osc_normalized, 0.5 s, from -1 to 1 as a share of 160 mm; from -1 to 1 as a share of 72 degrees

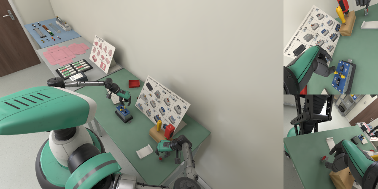R 397 -181 75, 0 1 -100, -53 85 1, 16, tips 15 25 124, 15 69 125, 6 44 74, -10 40 66, -21 39 60. L 436 248 158, 0 1 -100, -73 69 0, 9, tips 14 -29 124, 15 -64 125, 6 -44 74, -10 -40 66, -22 -39 60. Base. Camera 26 -442 1036, 45 55 -70, 77 -64 -1

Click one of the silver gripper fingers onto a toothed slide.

[-0.004, 0.038, -0.054, -0.004, -0.005, -0.014, 0.65, 0.000, 0.000, 0.000, 0.000, 0.000, 0.000, 0.000, 0.000, 0.000, 0.000, 0.000, 0.000, 0.000, 0.000, 0.000, 0.000, 0.000, 0.000, 0.000, 0.000, 0.000, 0.81, 0.000, 0.000, 0.000, 0.000, 0.000, 0.000, 0.000, 0.000, 0.000, 0.000, 0.000, 0.000, 0.000, 0.000, 0.000, 0.000, 0.000, 0.000]
